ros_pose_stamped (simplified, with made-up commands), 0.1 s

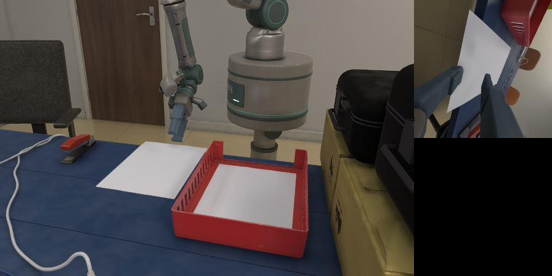R 484 191 54, 50 65 -58, 35 46 81, 41. Camera 791 1191 479, -36 -85 -40, -92 39 0
pose: {position: {x: 0.4840, y: 0.1915, z: 0.0543}, orientation: {x: 0.286, y: 0.842, z: 0.434, w: 0.148}}
gripper: {position: 0.0406}

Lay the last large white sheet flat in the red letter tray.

pose: {position: {x: 0.4765, y: 0.1821, z: 0.0352}, orientation: {x: 0.286, y: 0.844, z: 0.430, w: 0.146}}
